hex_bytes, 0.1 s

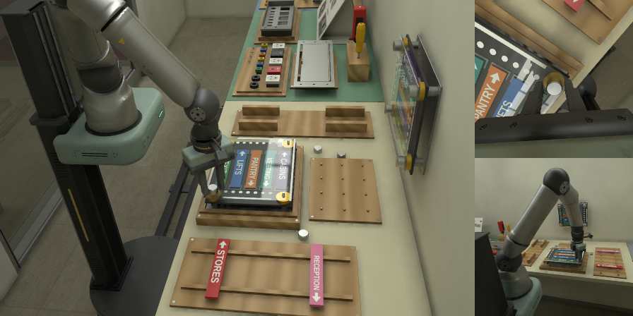R -109 709 863, 0 100 0, -86 0 -50, 33. Base. Camera 786, -4 59 81, 100 7 0

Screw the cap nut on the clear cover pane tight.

8008008007FF800577B3C800800800
